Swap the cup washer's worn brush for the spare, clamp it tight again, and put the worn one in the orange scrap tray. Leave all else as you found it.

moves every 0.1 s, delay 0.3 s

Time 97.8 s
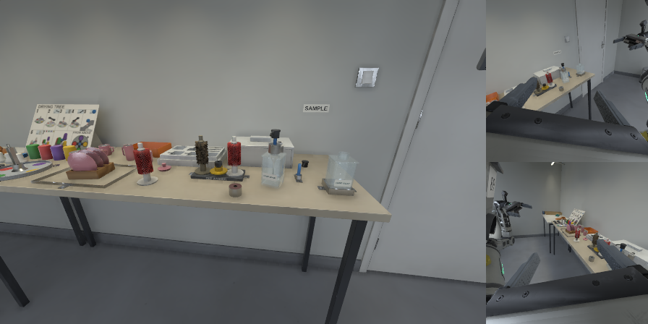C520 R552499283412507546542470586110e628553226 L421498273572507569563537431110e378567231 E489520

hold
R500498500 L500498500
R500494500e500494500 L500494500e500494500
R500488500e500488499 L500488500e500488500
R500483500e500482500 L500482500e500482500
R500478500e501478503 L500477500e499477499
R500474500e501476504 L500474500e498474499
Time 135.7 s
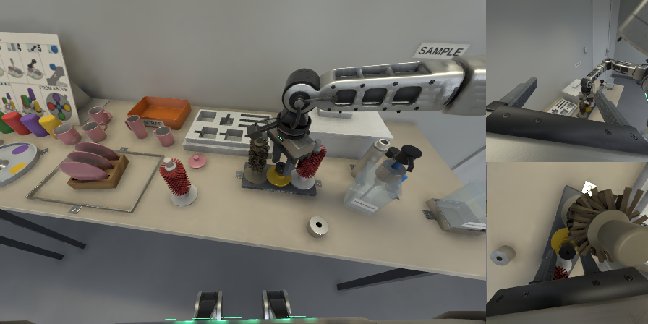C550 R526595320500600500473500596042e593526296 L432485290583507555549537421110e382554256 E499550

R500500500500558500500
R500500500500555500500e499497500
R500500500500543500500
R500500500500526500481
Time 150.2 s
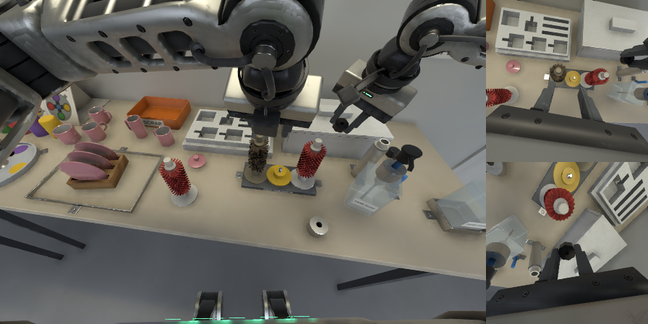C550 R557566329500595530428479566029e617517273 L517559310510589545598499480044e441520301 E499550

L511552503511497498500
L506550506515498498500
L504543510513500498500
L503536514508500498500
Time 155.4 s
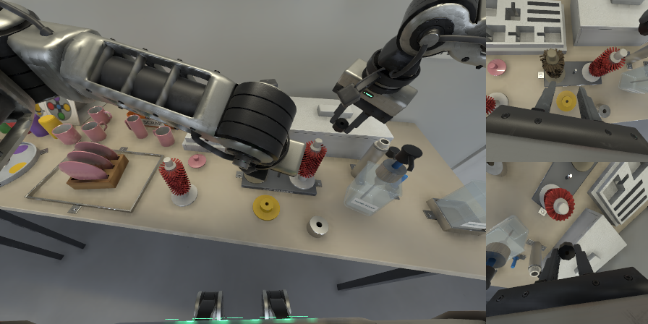C550 R557566329500595530428479566029e618517273 L513570311520586548591501459042e432518299 E499550

L496500518497509502500
L499514509498506501500
L500522503
L500520500
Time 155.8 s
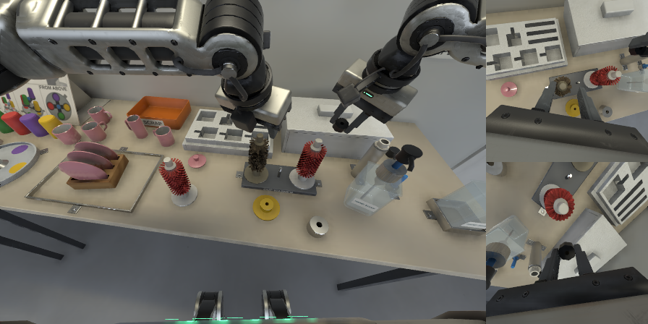C550 R557566329500595531428479566029e618517273 L511563322525589539584500446042e425517297 E499550

L500513500500500500500
L500507500
hold
hold
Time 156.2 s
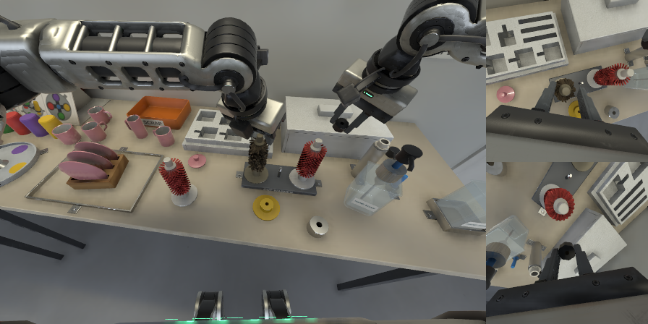C550 R557566329500595530428479566029e617517273 L511571323526589538583500444042e425521298 E499550

L500500500500500500460
L500500500500500500460
L500500500500500500476
hold
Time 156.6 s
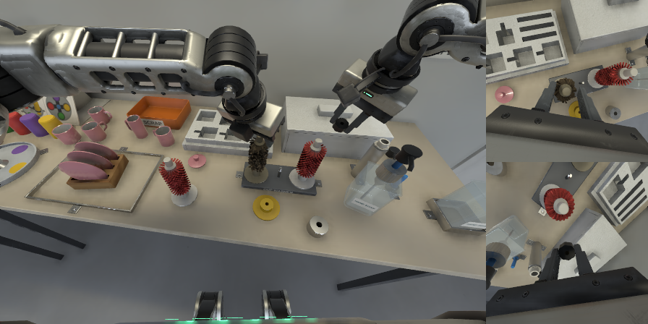C550 R557566329500595530428479566029e617517273 L511571323526589538583500444024e425522298 E499550

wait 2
L500494500
L500486500
L500475500
L499469501500498500500e500481497
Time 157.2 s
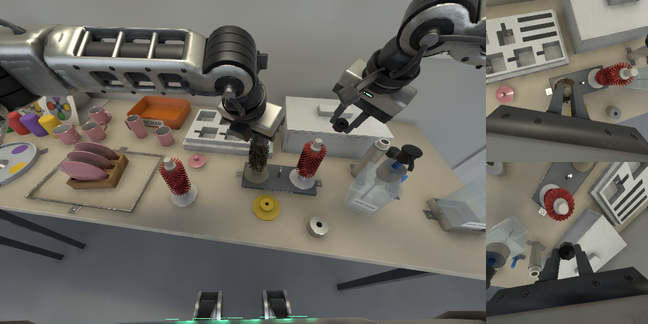C550 R557566329500595530428479566029e618517273 L511571323525589538583500444015e425521298 E499550

L495463504500495500500
L488461509500492500500
L476467519500490500500
L465478528500490500500
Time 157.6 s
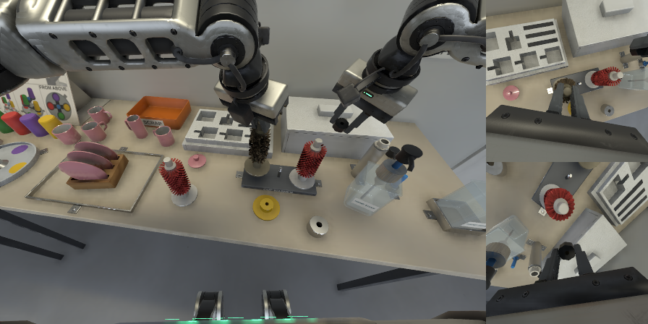C550 R557565329500595530428479566029e617517273 L509556324524589539586500448015e425514297 E499550

L458489533500490500500
L456496534500491500500
L456500534500491500500
L456501535500491500500
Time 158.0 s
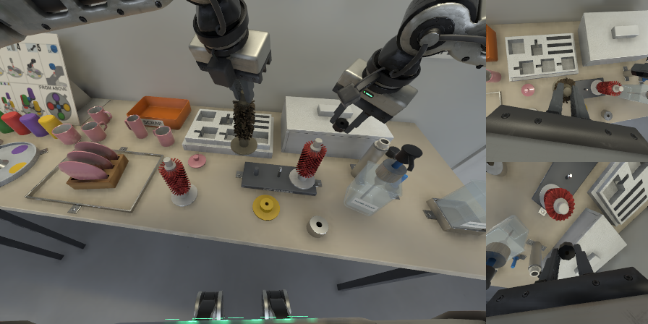C550 R557565329500595531428479566029e618517273 L496548334519589542592500460015e417511293 E499550

L456501535501491500500
L456501534501491500500
L456501534500491500500
L456500534500491500500e492500495
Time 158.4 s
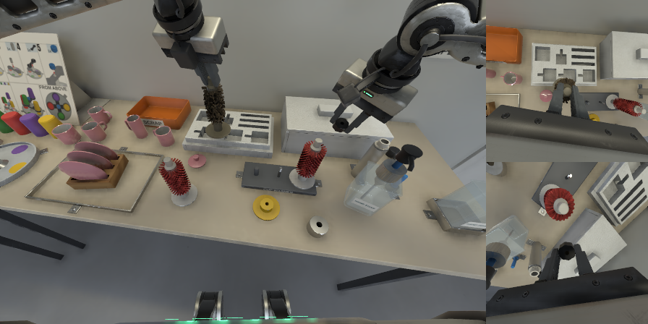C550 R557565329500595531428479566029e618517273 L477548349513589544596499472015e409514290 E499550

L456500535500492501500
L456499534501492501500
L456501534501491500500
L456500534501491500500
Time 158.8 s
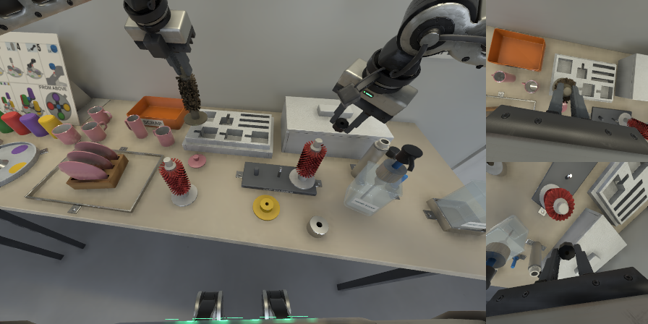C550 R557565329500595531428479566029e618517273 L458548363507589545599500484015e405515288 E499550

L456500534500491500500
L457500534500491500500
L458502534501491500500
L460506532501491501500
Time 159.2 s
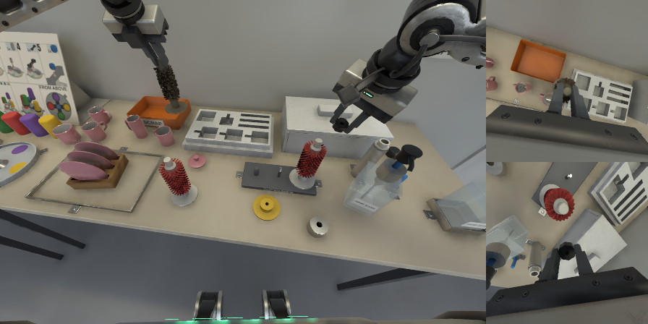C550 R557566329500595531428479566029e618517273 L437549379501589545600499499015e407516289 E499550

L470515524500492501500
L481521515500493501500
L491520508501495500500
L497515503501496500500
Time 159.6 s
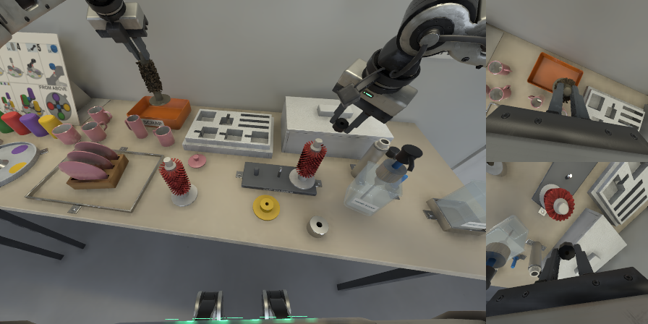C550 R557566329500595531428479566029e618517273 L422552389496589545599500510015e417517294 E499550

L500508500
L501503500
hold
hold
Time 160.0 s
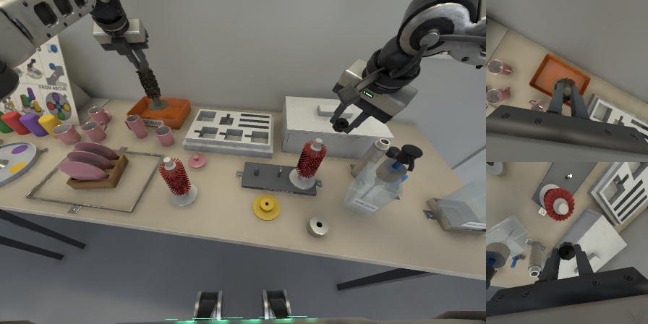C550 R557566329500595530428479566029e617517273 L420559391493589545599500516015e418520295 E499550

L501505500
L500511500
L499521500
L499526500
L501526500
